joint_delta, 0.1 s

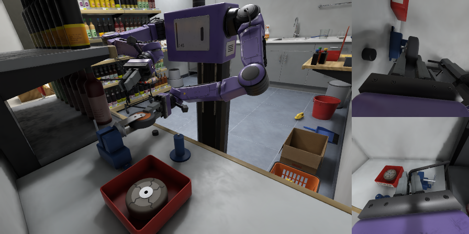R joints 82 26 84 111 -15 85 66, 581 32 1104, 91 23 -34, 24 -97 0, 12. L joints 47 26 84 103 -80 111 157, 525 51 972, 99 11 0, 0 0 100, 27. Torso joints 841. Base. Camera 912 505 1252, -69 -57 -45, -60 79 -8

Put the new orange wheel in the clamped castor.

R500500500501499501500488 L514489506469529470528473 B500500500
